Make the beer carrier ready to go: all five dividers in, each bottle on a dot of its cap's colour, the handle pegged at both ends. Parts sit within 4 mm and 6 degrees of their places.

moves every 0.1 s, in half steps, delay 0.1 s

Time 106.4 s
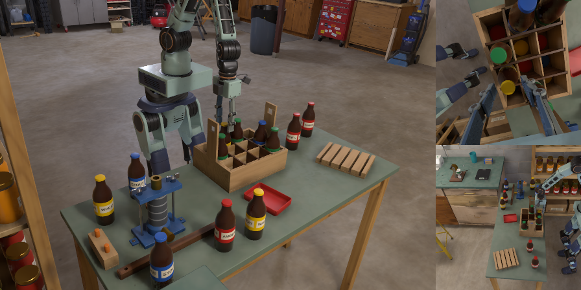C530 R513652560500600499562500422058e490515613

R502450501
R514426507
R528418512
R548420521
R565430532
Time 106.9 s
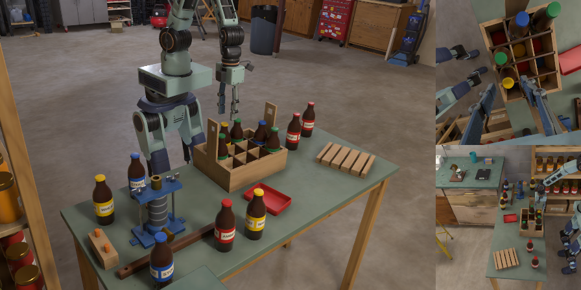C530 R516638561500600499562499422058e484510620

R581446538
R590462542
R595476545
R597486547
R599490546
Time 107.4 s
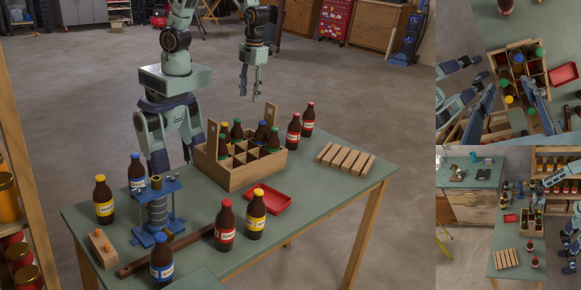C530 R537624572500600499562500422058e485509627

R599492546
R597494547e552520510
R599496546501500498500e554524512
R597502545
R595510545
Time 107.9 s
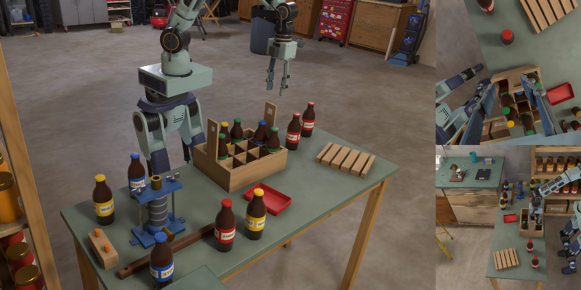C530 R564622584499600499562500422058e499515629

R591524544
R581540540
R565560530
R546574520
R525572509
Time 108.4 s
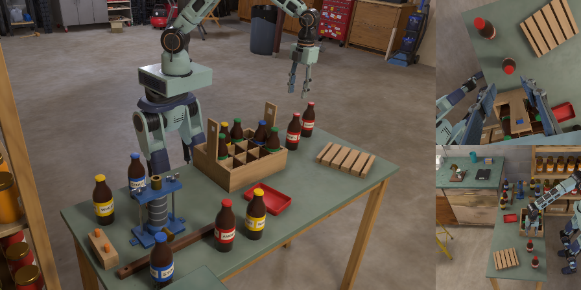C530 R586629595499600499562500422058e515525630

R509560504
R500534500
hold
hold
R500498500
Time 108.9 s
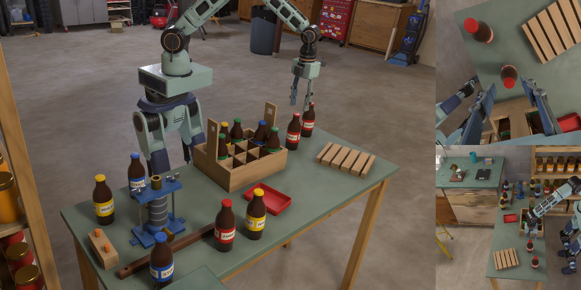C530 R591644597500600499562500422058e521531629

R500500500
R495508495
R489518490502500500500
R492532492
R495542497
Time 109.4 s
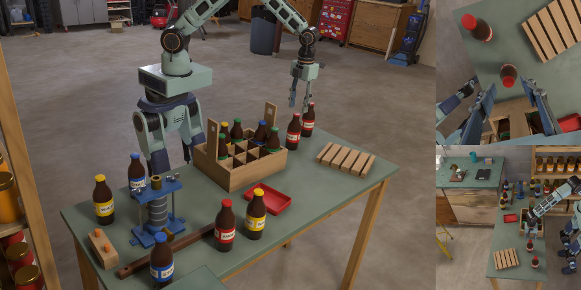C530 R589646596500600500562500422058e520531628

R500542500
R500532500e515516505
R500518500e510510506
Re502502501
R500500500
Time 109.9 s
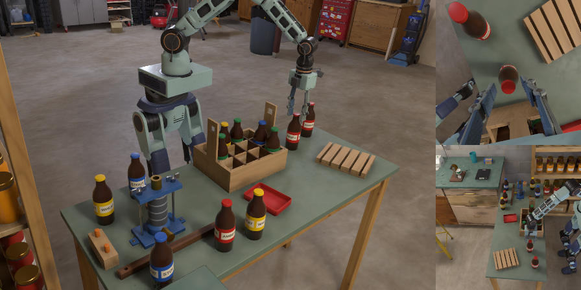C530 R589654596500600500562500422058e524534627

hold
R500500500500500500460
R500500500500500500460
R500500500500500500460
R500500500500500500460
R500500500500500500469
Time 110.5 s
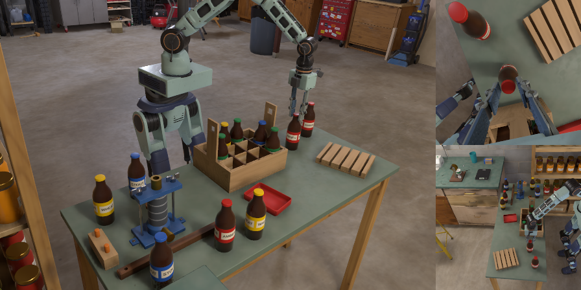C530 R589654596500600500562500422038e524534627

hold
R500496500
R500476500
R500448500
R502418500
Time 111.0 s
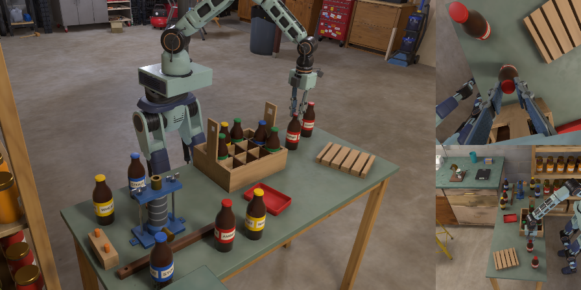C530 R589653596500600500562500422028e523534627

R500398500
R500390500
R500388500
R498390499
R495390495
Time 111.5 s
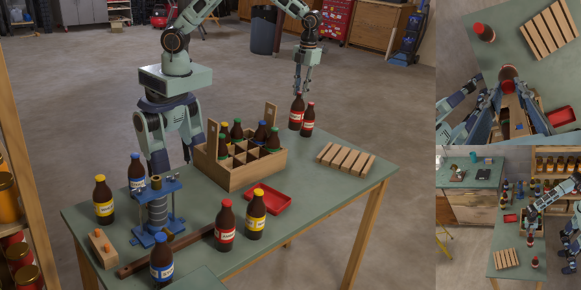C530 R589627596500600500562500422028e514525629

R485392489
R475398483e469476507
R461406472
R450422463
R435438450
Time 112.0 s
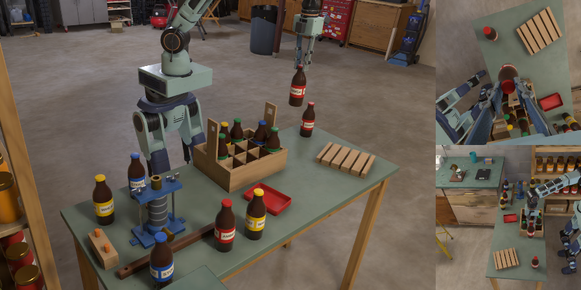C530 R584599592500600501562500422028e505518630

R425454444
R418470441
R415482438
R413490436
R415494436
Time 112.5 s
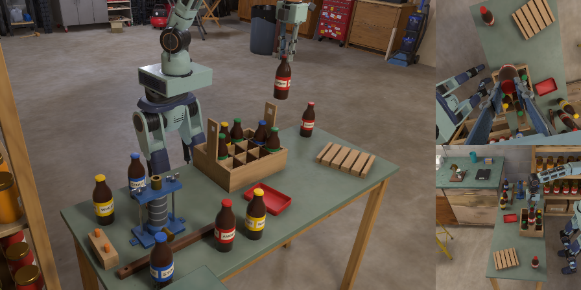C530 R563588576501600501562500422028e492512628

R415498436499500502500
R413502436
R413512438
R421526443
R430544447
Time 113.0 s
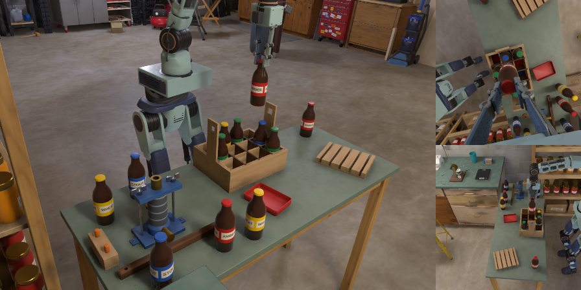C530 R542589560500600501562500422028e483509625

R440558455
R453576466
R465590475
R480596486e529516477
R490594494
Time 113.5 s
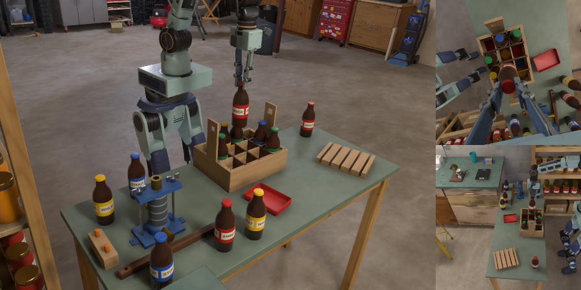C530 R525609547500600500562500422028e483510619

R498576499
R498556500
R498526500
hold
hold
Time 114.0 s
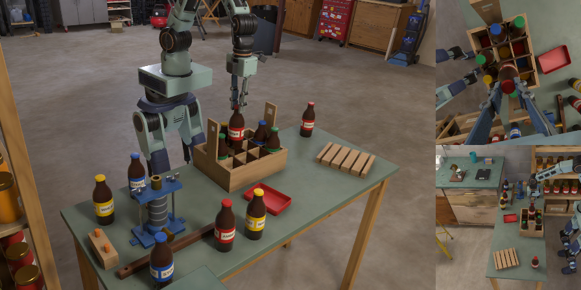C530 R523628546500600500562501422028e489514615

hold
hold
R500510500
R500526500
R500532500
R498528500
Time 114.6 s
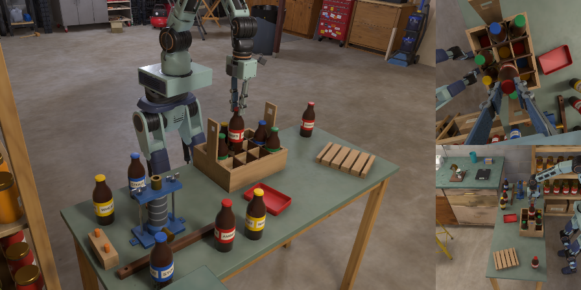C530 R523630546500600500562500422028e490515613

R498538500
R498552500
R500560500
R500558502
R499548502
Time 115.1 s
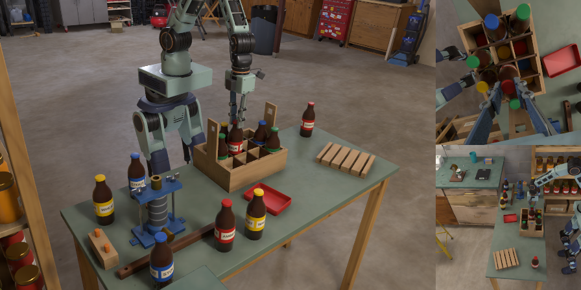C530 R523644546500600500562500422028e494519608

R500532500
R500514500
hold
hold
R500502500500500500530
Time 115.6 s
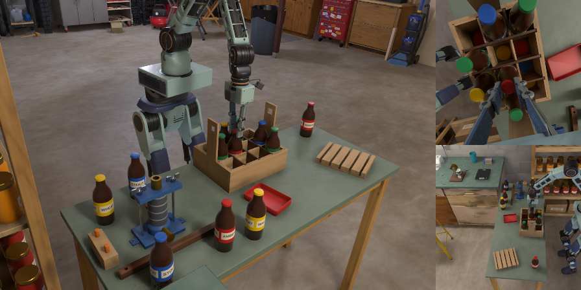C530 R523652546500600500562500422028e497522605

hold
hold
hold
hold
hold
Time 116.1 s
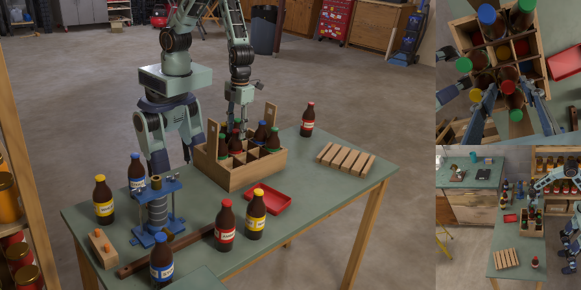C530 R523652546500600500562500422053e497522605

hold
hold
R500478500
R498452499e491484523
R492428494
R489416488
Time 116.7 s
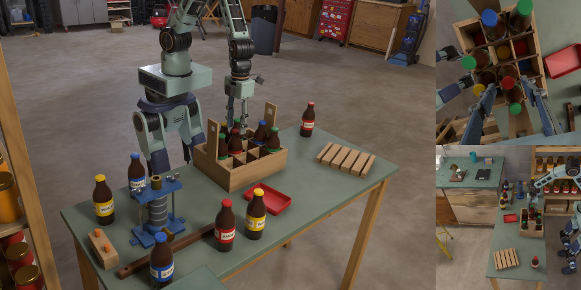C530 R523645546500600500562500422058e496520607

R478418476
R465428463
R452448452
R438464445
R428484441
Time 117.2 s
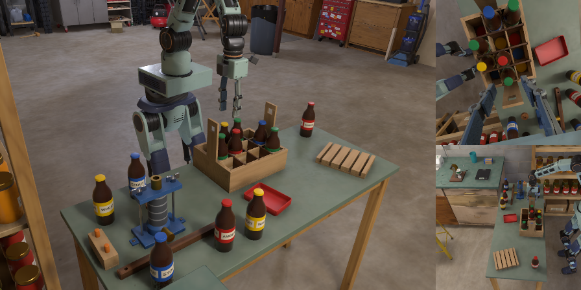C530 R514626537500600500562500422058e488515610

R419500437
R417512437
R414518440
R415522446e488520458
R411522447e486522458
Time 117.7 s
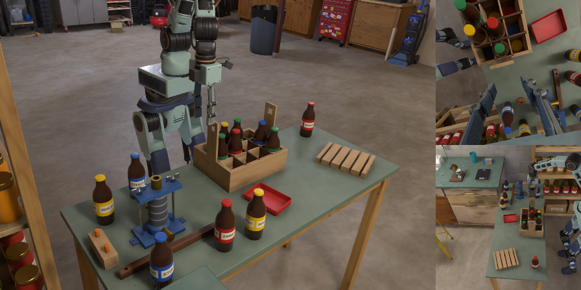C530 R491628520500600501562501422058e483519600

R410522451
R407522456
R406522459498500500500
R407522462
R406524467
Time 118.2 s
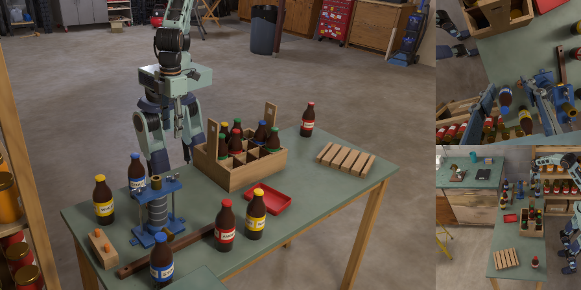C530 R466634508500600501562501422058e476525587

R406524469
R412524474
R424524481e473522473
R446526488
R470526493
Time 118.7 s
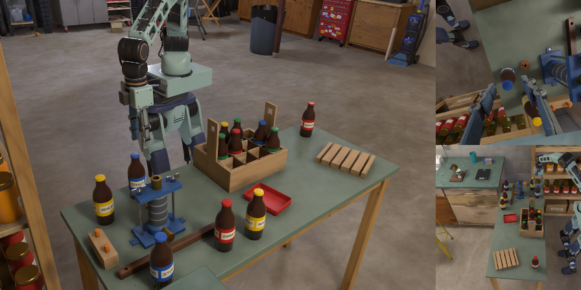C530 R443640501501600501562500422058e466532577

R489516496
hold
hold
R496526499498500500500
R493550497
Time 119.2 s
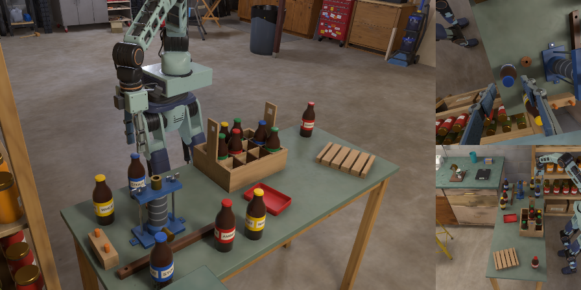C530 R441643500500600501562500422058e465534575

R494554499
R500540498
R500524502
R500508500
hold
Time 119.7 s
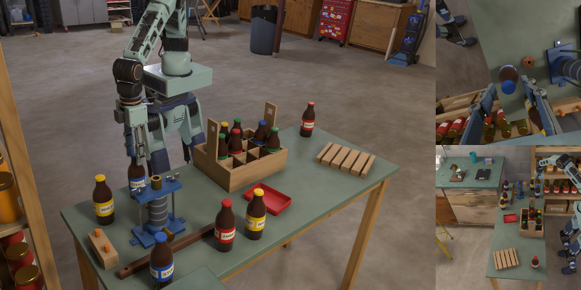C530 R440655500500600500562500422058e464539571

hold
R500500500500500500460
R500500500500500500460
R500500500500500500460
R500500500500500500460
R500500500500500500466
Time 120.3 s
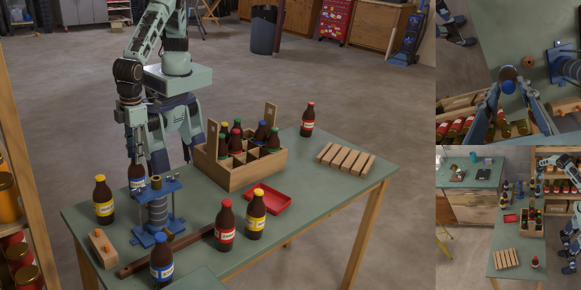C530 R440655500500600500562500422034e464539571

hold
R500496500
R499476502
R497450507
R496424519
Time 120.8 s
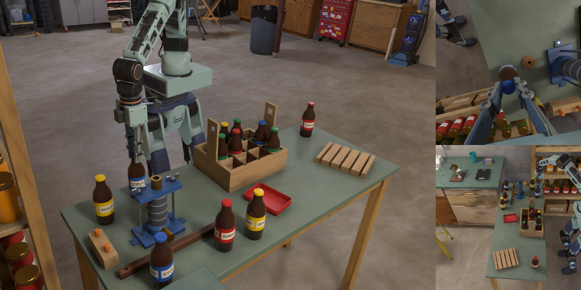C530 R440653500500600500562500422028e464538572

R497412538e510446551
R508416558e515438564
R523430571500500502500e514436575
R543444578e517440580
R559456576e518450578
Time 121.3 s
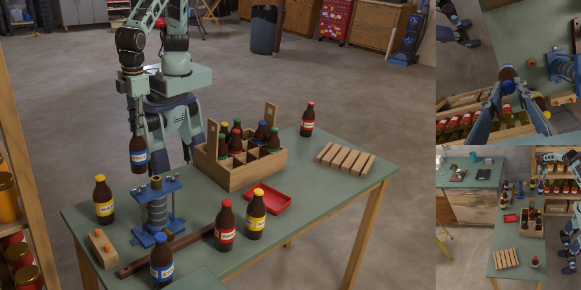C530 R441633512499600499562500422028e466523587

R574464571
R583472565
R590476561
R594480558
R594480552
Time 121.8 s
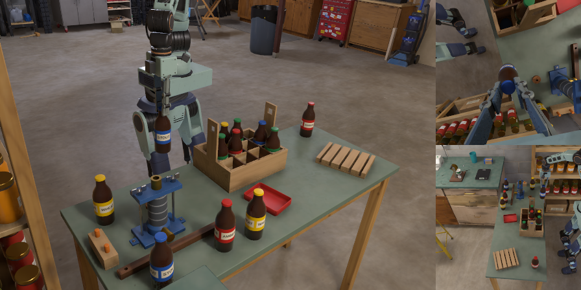C530 R461624531499600499562500422028e470512608

R598482549
R597486545
R597492545501500498500
R589500538
R576512533
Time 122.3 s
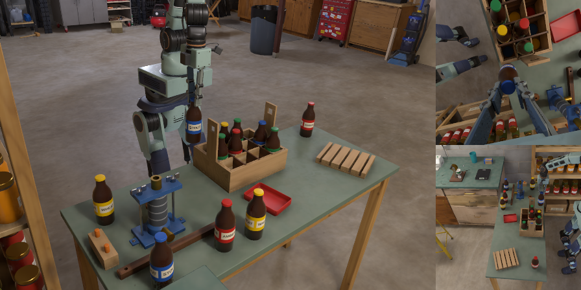C530 R487621544499600500562500422028e472508619

R550526521
R525532510
R507520503
hold
hold
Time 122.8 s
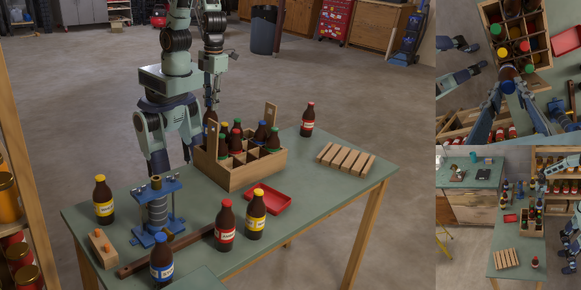C530 R499628549500600500562500422028e475509619

hold
R501512498
R501526498
R500530500
R500530500
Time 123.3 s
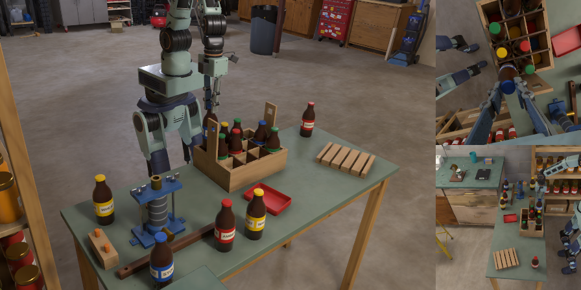C530 R499631549500600500562500422028e477509617

R500540502
R500552502e527516475
R500560500
R500560500
R498548500
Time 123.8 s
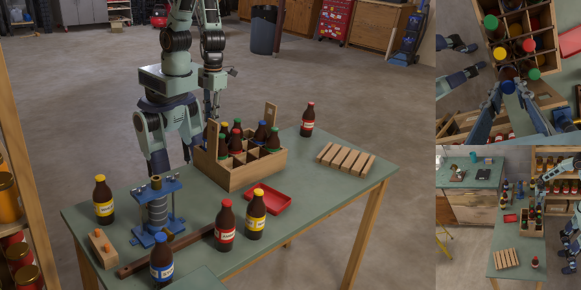C530 R500644549500600500562500422028e482513610

R498534500
R500516502
hold
hold
R500502500500500500530
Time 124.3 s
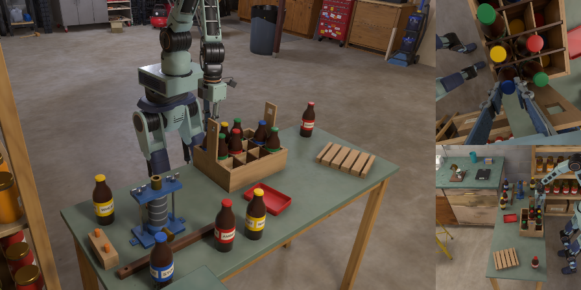C530 R499652549500600500562500422028e485516606

hold
hold
hold
hold
hold
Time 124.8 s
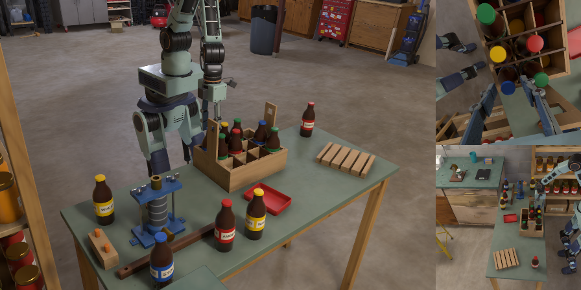C530 R499652549500600500562500422058e485516606

hold
hold
R500480502
R504460509
R517454529
R530458550
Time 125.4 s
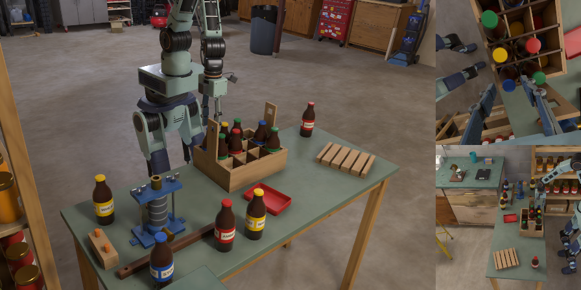C530 R500647551500600499562500422058e484514609

R545468567
R554480580
R561488584
R565494581
R566496579
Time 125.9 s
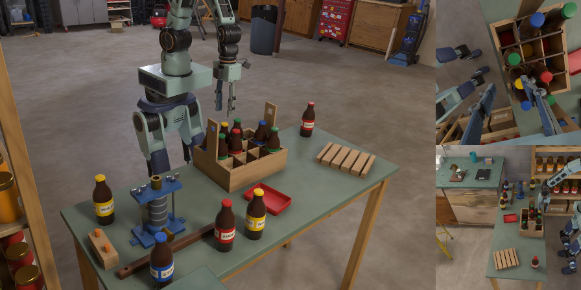C530 R514640571499600499562499422058e480509623

R568498578
R569500576
R575500575
R579500572
R579500565
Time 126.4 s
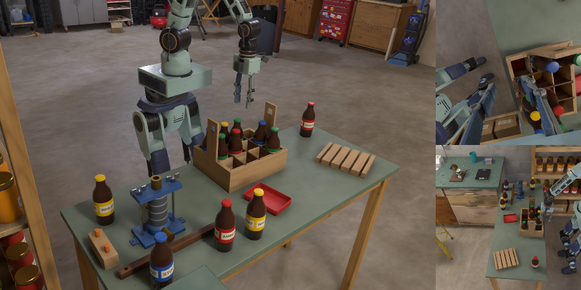C530 R533640592499600499562500422058e483508630

R581500563e539510517
R584500560e543514518
R588500559e544518514
R589498555501500498500e548520511
R588498551e550522513
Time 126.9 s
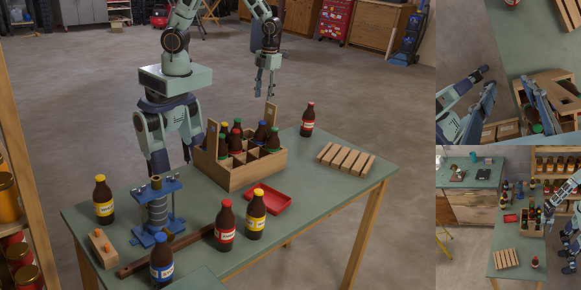C530 R556640609499600499562500422058e494512634

R591500546
R595500543
R594500541502500500500
R595500537
R596500533
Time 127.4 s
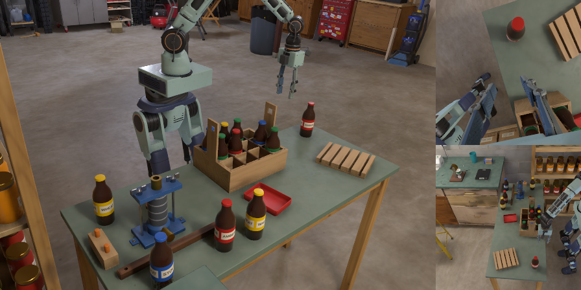C530 R582640621499600500562501422058e509520638

R598502530
R599504528
R589504520
R575506515
R552514510
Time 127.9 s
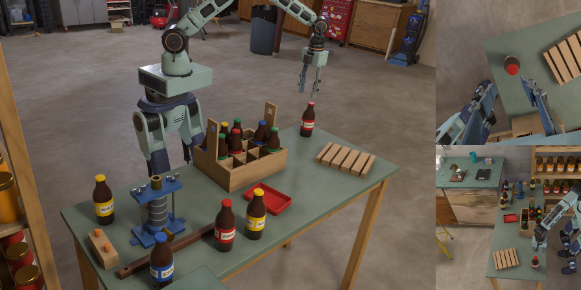C530 R607640628498600500562501422058e526535639

R530520505
R511512502
R502502500
hold
hold
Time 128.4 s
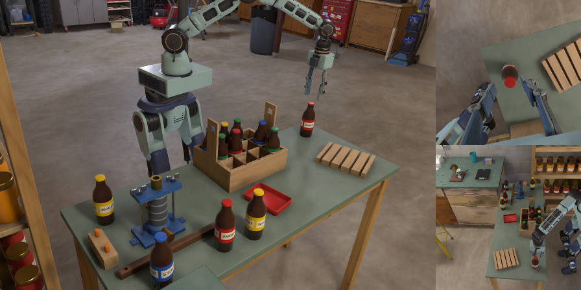C530 R613643630499600500562500422058e532542640

R496510493
R491520488500500498500
R491532490
R497540497e509514504
R500542500e514518505
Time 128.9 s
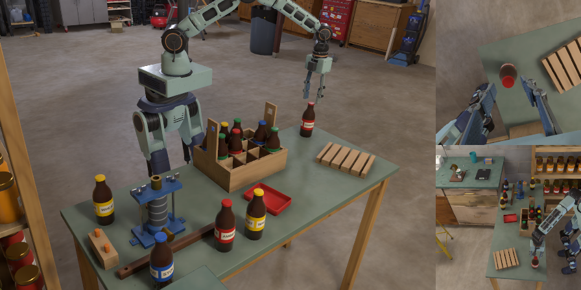C530 R611648628500600500562500422058e531542639

R502534500e511514502
R500518500
hold
hold
hold
R500500500500500500460
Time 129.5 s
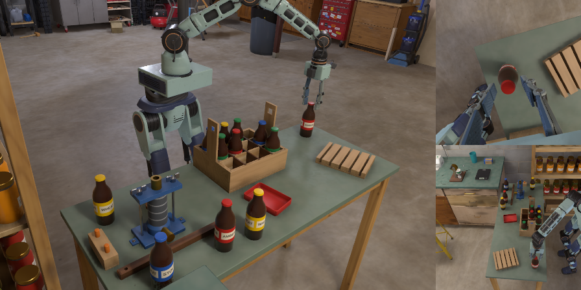C530 R612654628500600499562499422058e534545639

R500500500500500500460
R500500500500500500460
R500500500500500500460
R500500500500500500463
hold
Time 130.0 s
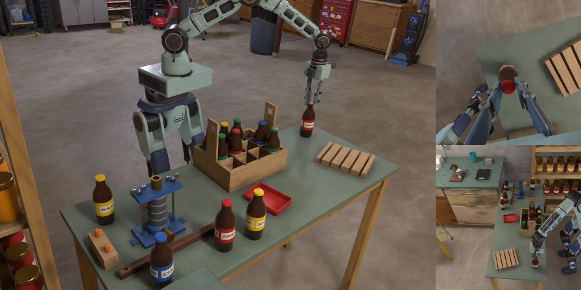C530 R612654628500600499562499422029e534545640

hold
hold
R500496500
R498476499
R495450497
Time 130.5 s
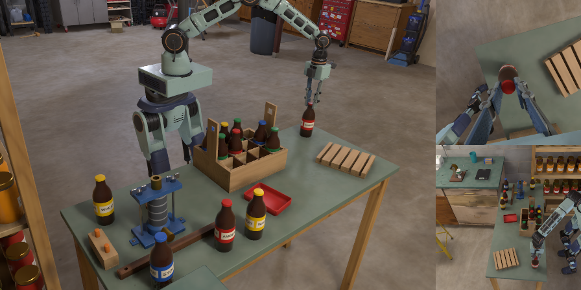C530 R611654628500600499562500422028e533545640

R482424494
R466410487
R445412478
R430424472
R416438468
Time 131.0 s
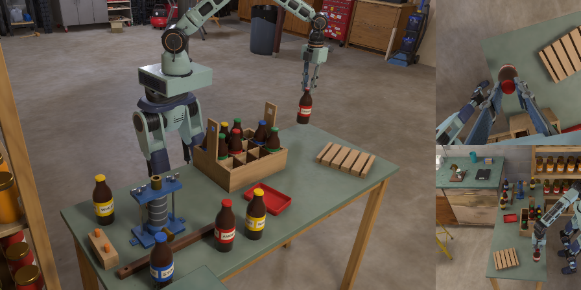C530 R602634624501600500562499422028e524532639

R410450466
R407462462
R406468459
R403470455
R405472455
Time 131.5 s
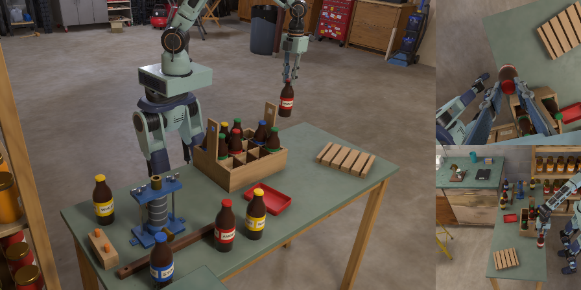C530 R577623614501600500562499422028e503516636

R406474452
R410476449
R410478443
R413480438
R420490431
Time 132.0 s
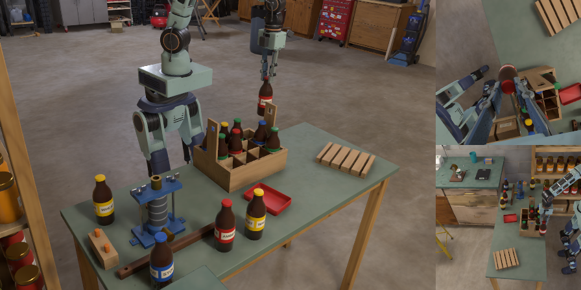C530 R552617600501600500562500422028e483508634

R433502427
R455518433
R476534442
R491544463e537512483
R498544484
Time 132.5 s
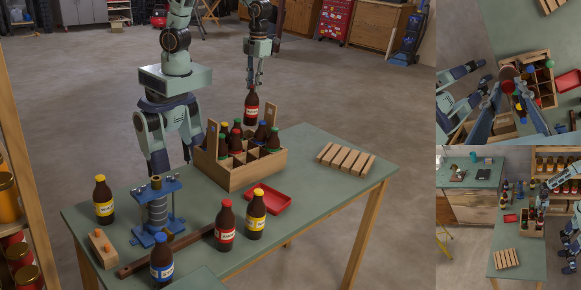C530 R539622582500600500562500422028e479507631

R501526498
hold
R500496500
hold
R500500500
R500512498
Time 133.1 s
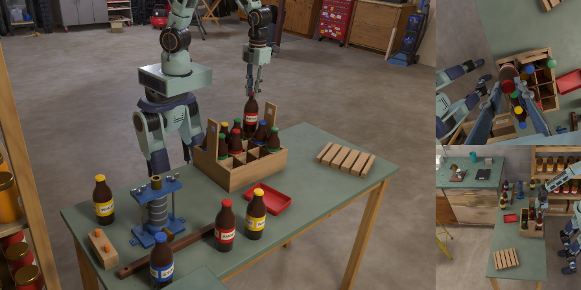C530 R539628581500600500562500422028e484509629

R498526499
R500528500
R500528500
R500540500
R498552500
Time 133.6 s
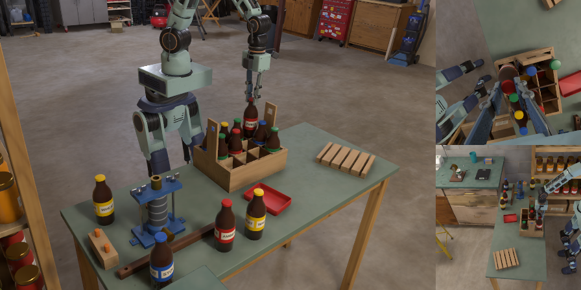C530 R539634581500600500562500422028e488510627

R498560500
R500560500
R500548500
R500532502
R499514502
